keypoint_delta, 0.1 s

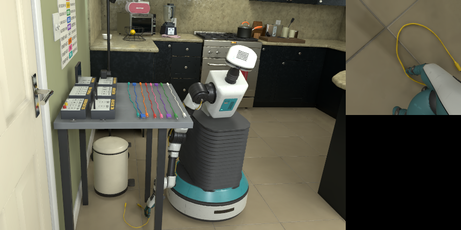R -25 1295 1699, 41 88 21, -87 45 -18, 81, tips 15 26 124, 22 117 119, 3 127 119, -10 40 66, -22 39 59. Base. Camera 1338, 2 34 94, 100 -6 0

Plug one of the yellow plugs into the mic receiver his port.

R500501501505497500498502499t500500500i500501499m501503498r500500500l501500499 B505529500
